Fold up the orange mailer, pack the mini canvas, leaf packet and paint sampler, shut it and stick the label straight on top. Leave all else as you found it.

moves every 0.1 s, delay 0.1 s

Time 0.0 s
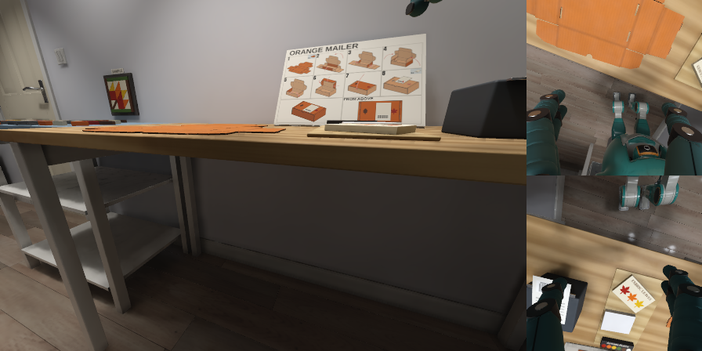C517 R555474298500600500400500504126t500425646i512574647m488574647e621432267 L465455320500600501600500496126t500575645i512426647m488426647e402420287 E502517

hold
E499509
E497530
E494552
E494560
E495546
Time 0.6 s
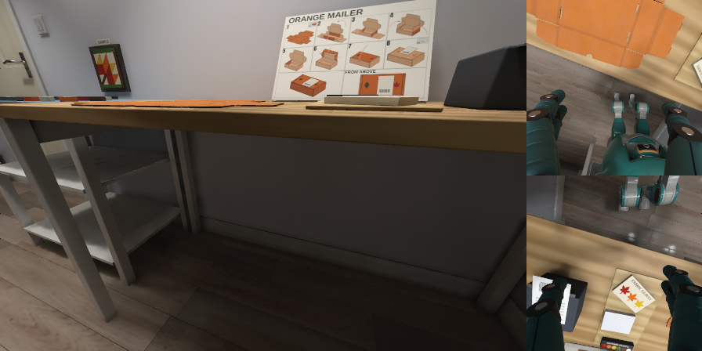C525 R554471300500600500400500503126t500425646i512574647m488574647e621428270 L464451320500600501600500498126t500575645i512426647m488426647e401416285 E501525

hold
hold
hold
hold
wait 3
R500497500 L500497500
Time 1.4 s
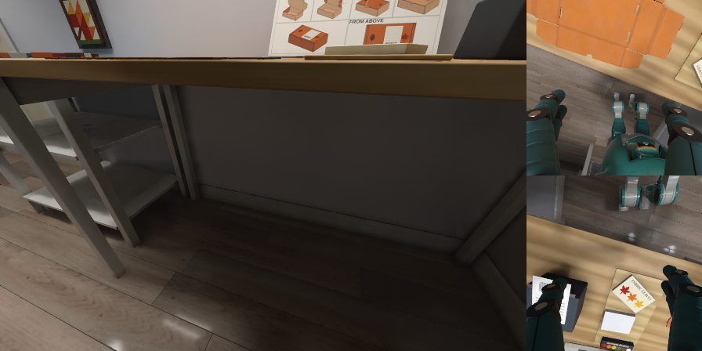C532 R553468301500600500400500501126t500425646i512574647m488574647e620425272 L463448320500600501600500499126t500575645i512426647m488426647e401413285 E500532

R500492500e500501505 L500492499e500503506
R500486499e500498507 L500486499e500501509
R500482500501500500500e500492505 L500482500e501494507
R501477500e498489504 L500477500501500500500e503490506
R500472500e497488505 L500472499e505489505
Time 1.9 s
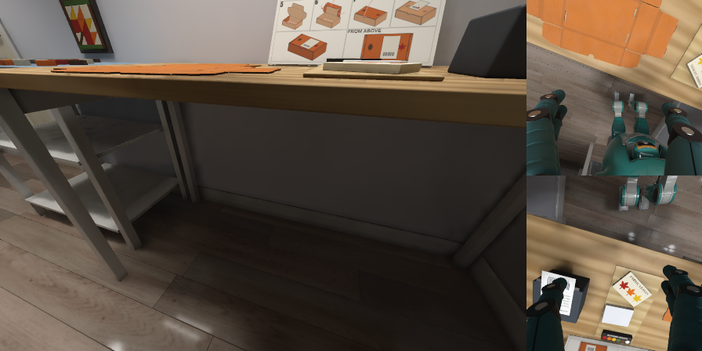C532 R552467300500600501400500501126t500425646i512574647m488574647e620430273 L463447320500600501600500499126t500575645i512426647m488426647e401419287 E500532

R500477500e497488504 L499477500e504488504
R500481500e498486502 L499481500e503487502
R500482500e498486501 L500482500e502486501
R500482500e499486501 L500482500e503486501
R500482500e499485501 L500482500e502485501
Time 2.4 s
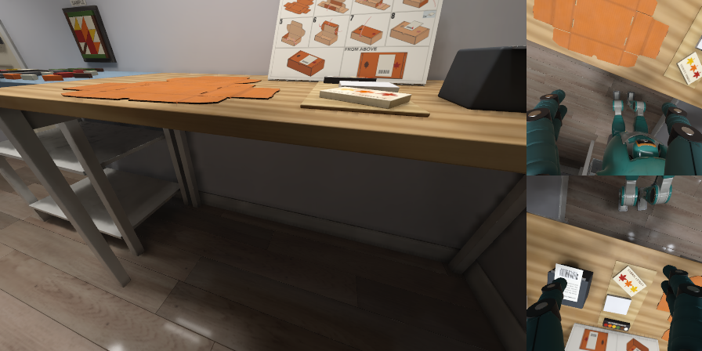C532 R552464300500600501400500501126t500425646i512574647m488574647e619432274 L463444319500600502600500499126t500575645i512426647m488426647e403422288 E500532

R500479500e498484501 L500479500e503483500
R500479500e498484501 L500479500e503483499
R500481499e499485500 L500481499e502483499
R500481499501500500500e499483499 L500480499e501480497
R500479500e498481498 L500479500e502478496
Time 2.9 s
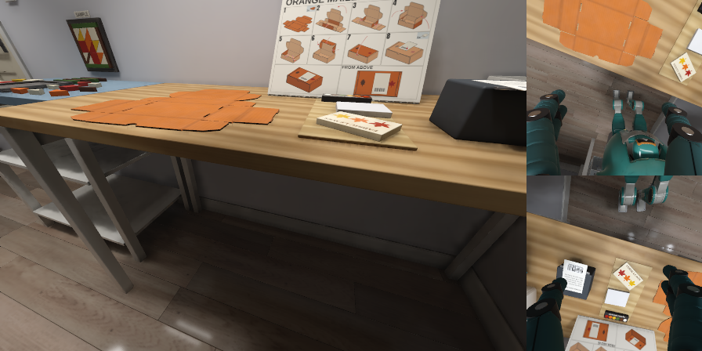C532 R552464298500600501400500501126t500425646i512574647m488574647e618435273 L463444317500600502600500499126t500575645i512426647m488426647e404424286 E500532

R500480500e498482499 L500480500e502479496
R500479500e498482499 L500480500e502479496
R500479500e498481498 L500479500e502478495
R500481500e498482497 L500482500e502481496
R501486501499500500500e498484496 L500486501e501482495
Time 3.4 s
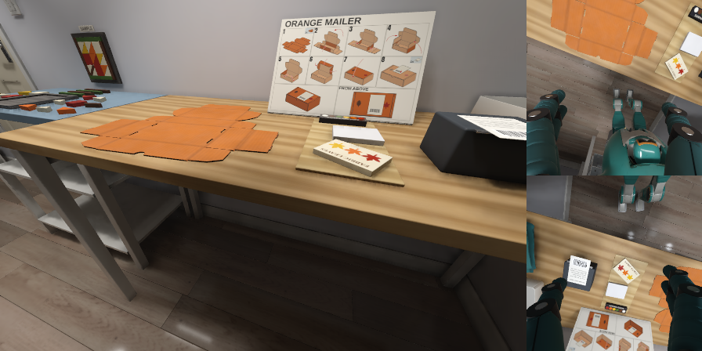C532 R552466296500600501400500501126t500425646i512574647m488574647e617439270 L463446315500600502600500499126t500575645i512426647m488426647e405425282 E500532

R500492502e498491498 L500493502e501487496
R500499502499500500500e497500502 L500500503499500500500
R500503501e498506504 L500504502
hold
L500497499
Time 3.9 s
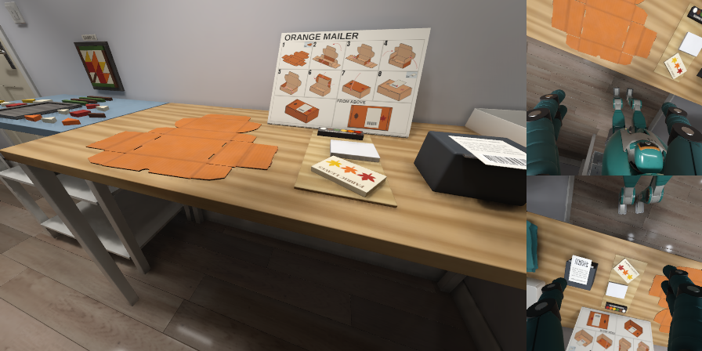C532 R552472296500600499400500501126t500425646i512574647m488574647e616443269 L463452315500600500600500499126t500575645i512426647m488426647e405428280 E500532

hold
hold
B500501499
B500504498
B500507497
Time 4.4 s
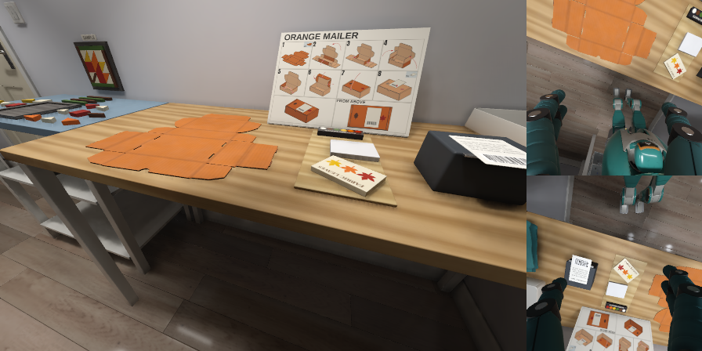C532 R552471296500600500400500501126t500425646i512574647m488574647e616443269 L463452315500600501600500499126t500575645i512426647m488426647e405428280 E500532

B501510495
B501514494
B501517492
B501519491
B501522489
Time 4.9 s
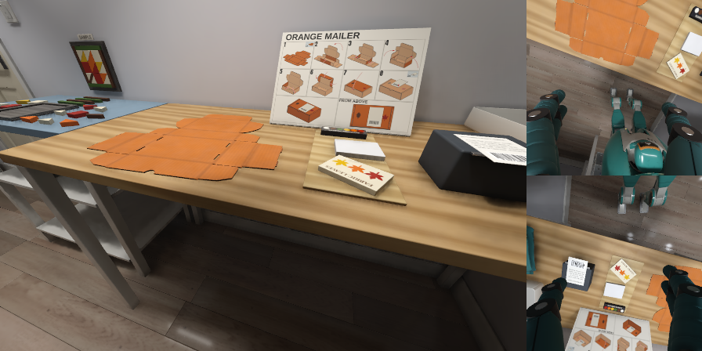C532 R552471296500600500400500501126t500425646i512574647m488574647e617443270 L463452315500600501600500499126t500575645i512426647m488426647e406428280 E500532

B501525488
B502527487
B502529486
B502531485
B502533485
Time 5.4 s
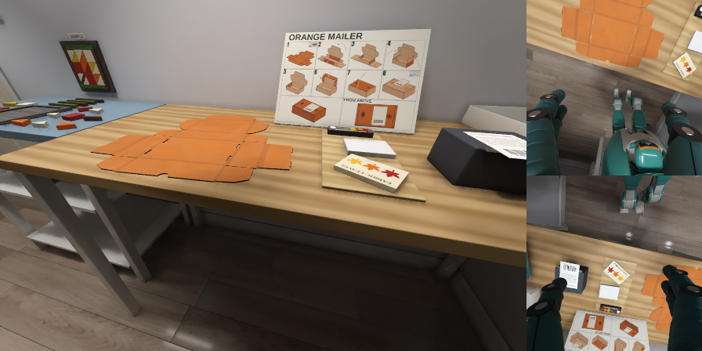C532 R552471296500600500400500501126t500425646i512574647m488574647e617443270 L463452315500600501600500499126t500575645i512426647m488426647e407428279 E500532

B502535484
B502536483
B503537482
B503538482
B502538482
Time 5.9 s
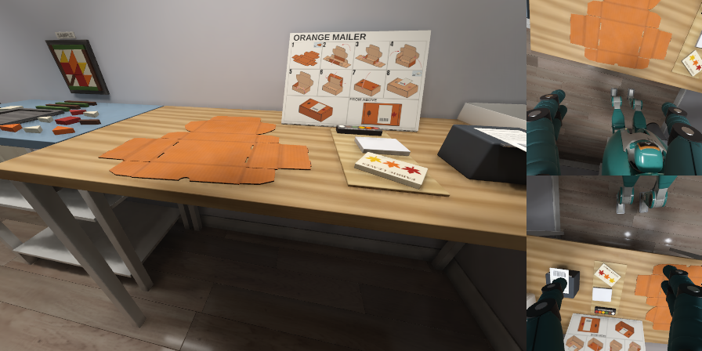C532 R552471296500600500400500501126t500425646i512574647m488574647e618443270 L463452315500600501600500499126t500575645i512426647m488426647e407428279 E500532

B502538481
B503539481
B503539482
B503538482
B502537482
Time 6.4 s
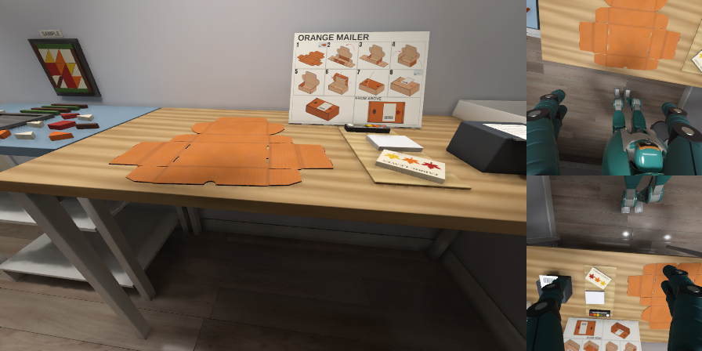C532 R552471296500600500400500501126t500425646i512574647m488574647e618443270 L463452315500600501600500499126t500575645i512426647m488426647e407428279 E500532

B502536483
B502535483
B502533484
B502532485
B502530486
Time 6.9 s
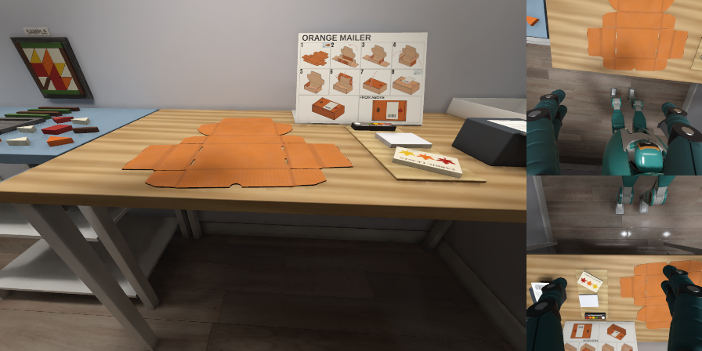C532 R552471296500600500400500501126t500425646i512574647m488574647e618443270 L463452315500600501600500499126t500575645i512426647m488426647e407428279 E500532

B502528487
B502525488
B501522489
B501520490
B501517492
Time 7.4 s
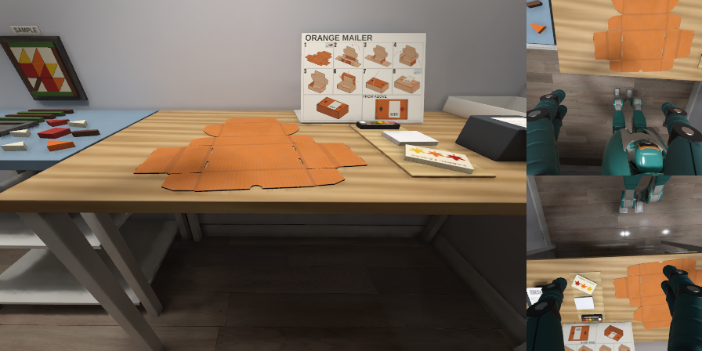C532 R552471296500600500400500501126t500425646i512574647m488574647e617443270 L463452315500600501600500499126t500575645i512426647m488426647e406428279 E500532

B501514493
B500511495
B500508496
B500505498
hold
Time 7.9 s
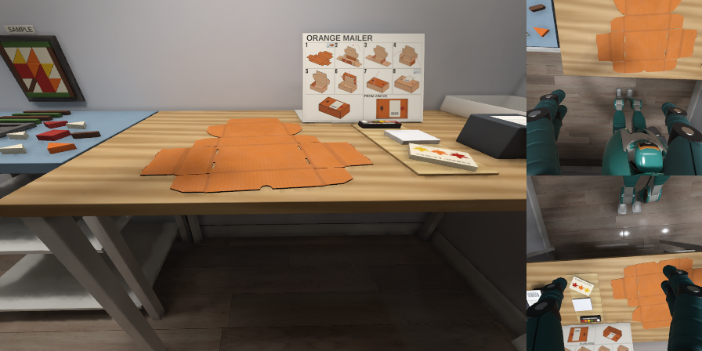C532 R552471296500600500400500501126t500425646i512574647m488574647e616443269 L463452315500600501600500499126t500575645i512426647m488426647e406428280 E500532

hold
hold
hold
hold
hold
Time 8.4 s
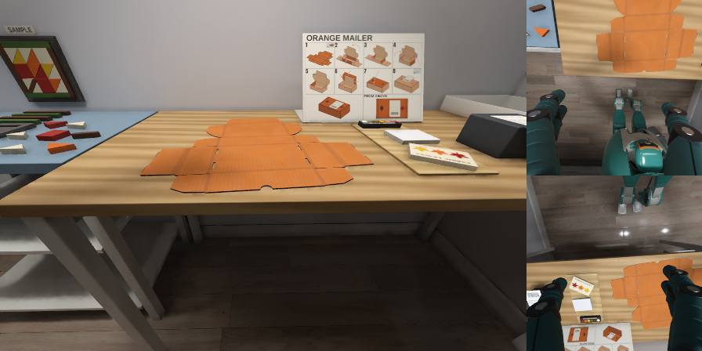C532 R552471296500600500400500501126t500425646i512574647m488574647e616443269 L463452315500600501600500499126t500575645i512426647m488426647e405428280 E500532

Rt500498499i500503499m500503499
Rt500490494i500510495m500510495
Rt500481487i500520488m500520488
Rt500477483i500524484m500524484
Rt500482485i500520486m500520486
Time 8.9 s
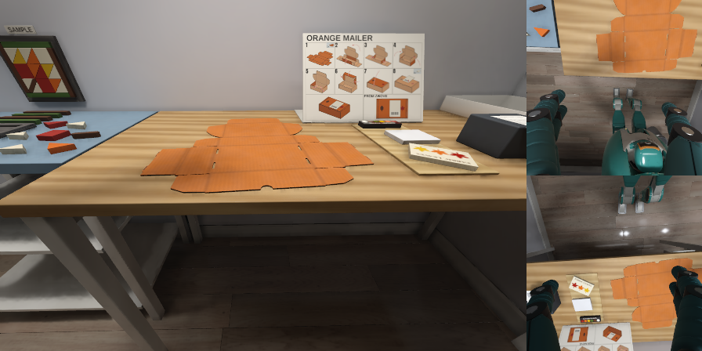C532 R552471296500600500400500501126t500412637i512587640m488587640e616443269 L463452315500600501600500499126t500575645i512426647m488426647e405428280 E500532

hold
hold
hold
L498502500499498499500
L490513503496489496500e486500492
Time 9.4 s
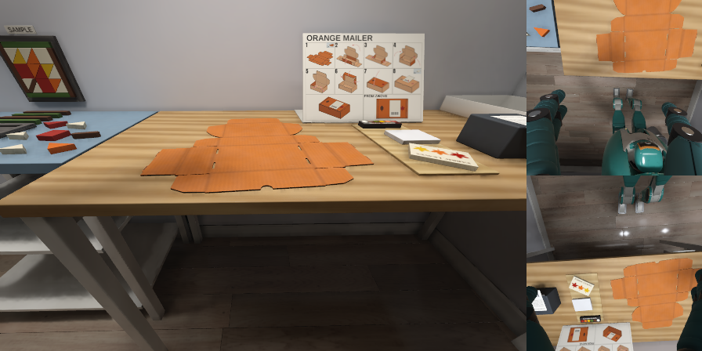C532 R552471296500600500400500501126t500399626i512602629m488602629e616443269 L463452315500600501600500499126t500575645i512426647m488426647e405428280 E500532

Re500498499 L482525506494478492500e475499484
L477529507492473490500e471506482
L476531507491473490500
L477529507492473490500
L478529506492473490500
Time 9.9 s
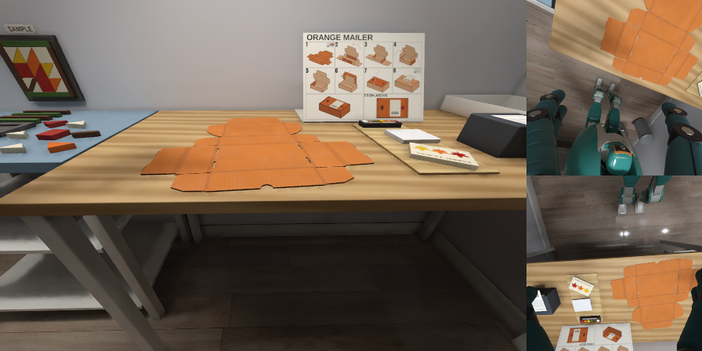C532 R552471296500600500400500501126t500399626i512602629m488602629e616443269 L453465318518598491590488542126t500575645i512426647m488426647e394431274 E500532

L477531505492473490500
L477530506492473490500
L477530506492473491500
L477530506492473491500
L477530506492473490500
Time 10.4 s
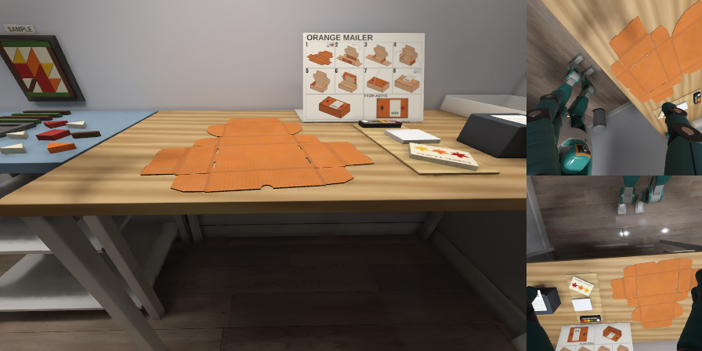C532 R552471296500600500400500501126t500399626i512602629m488602629e616443269 L441482322541591491554484583126t500575645i512426647m488426647e380440264 E500532

L477530506492473490500
L477531505492473490500
L477531505492473490500
L478530505492473490500
L480527505492475491500
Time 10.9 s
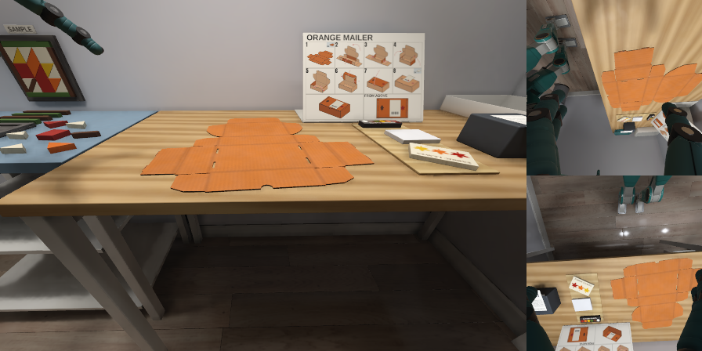C532 R552471296500600500400500501126t500399626i512602629m488602629e616443269 L428499325559580504502493600126t500575645i512426647m488426647e371447253 E500532

L487517503495484495500
L495506501
hold
hold
hold
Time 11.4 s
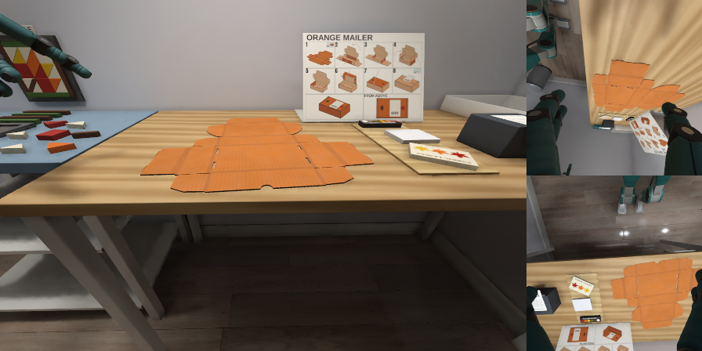C532 R552471296500600500400500501126t500399626i512602629m488602629e616443269 L424504327563577511483500599126t500575645i512426647m488426647e368449248 E500532

hold
L501500500
hold
L501499500
hold
L500500500
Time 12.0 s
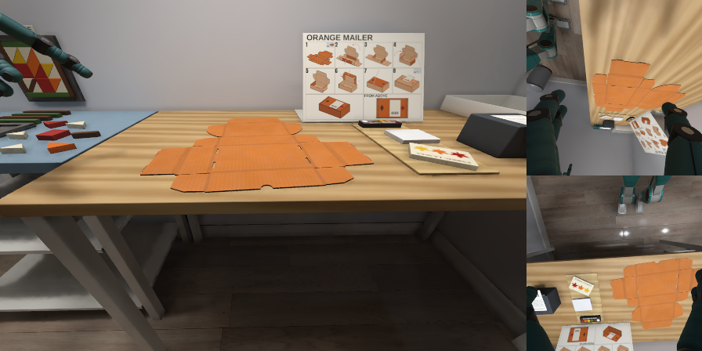C532 R552471296500600500400500501126t500399626i512602629m488602629e616443269 L424504327563577511483500599126t500575645i512426647m488426647e368449248 E500532

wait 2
R499501502501501500500
R497503505502502501500
R495505509503503501500
R494507513504504502500
R492508517505505502500e499502502
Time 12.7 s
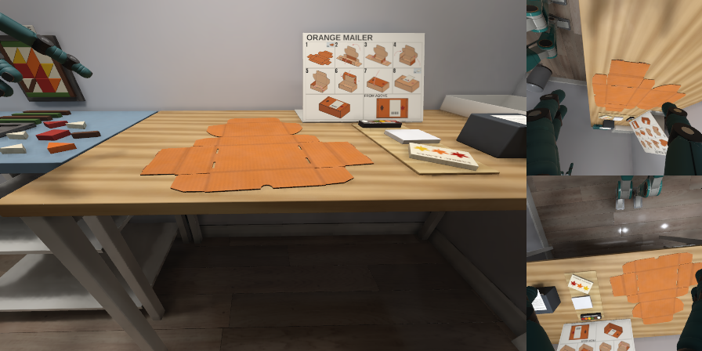C532 R551472299499600503400498505126t500399626i512602629m488602629e616443270 L424504327563577511483500599126t500575645i512426647m488426647e368449248 E500532

R491510521507507503500e498501502
R489511525509507503500e499504503
R488513528510507504500e497506505
R487512531512508504500e496504505
R487513534513508505500e496505505
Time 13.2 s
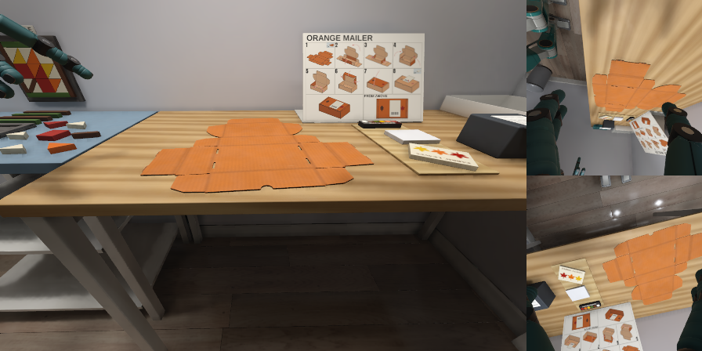C532 R545479313494598519402491517126t500399626i512602629m488602629e614445272 L424505327563577511483500599126t500575645i512426647m488426647e369449248 E500532

R486514536514508506500e496506505
R484514538515507506500e495507506
R483512539517506506500e494508507
R482512540518505507500e494509507
R480511539518503508500e494510507
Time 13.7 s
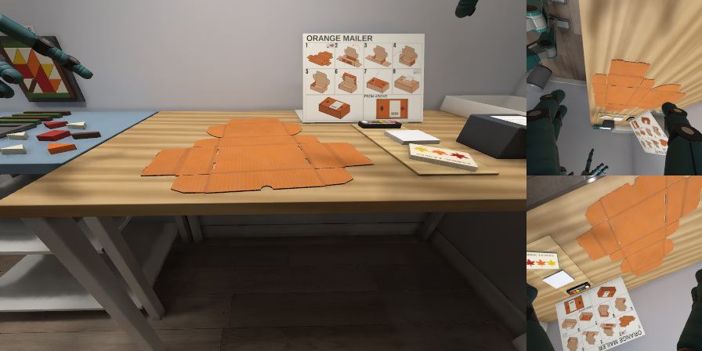C532 R536486334489588546407475525126t500399626i512602629m488602629e611449276 L424505327563577511483500599126t500575645i512426647m488426647e369449248 E500532

R478508537519500508500e494509506
R475509533520498508500e494510506
R472508529520495508500e494511506
R468507524519492508500e493512507
R464506519519489509500e493513507
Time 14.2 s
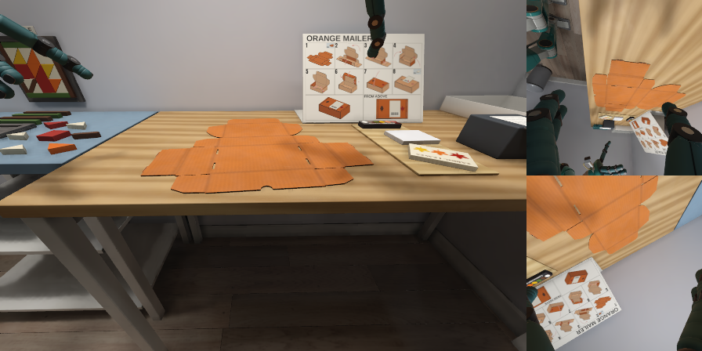C532 R522491353475564573411455509126t500399626i512602629m488602629e607454280 L424505327563577511483500599126t500575645i512426647m488426647e369449248 E500532

R459506513518486510500e492514507
R455503506516483512500e491514506
R453500500514480513500e491514506
R453498496513477511500e490515506
R454497490513474507500e489514507
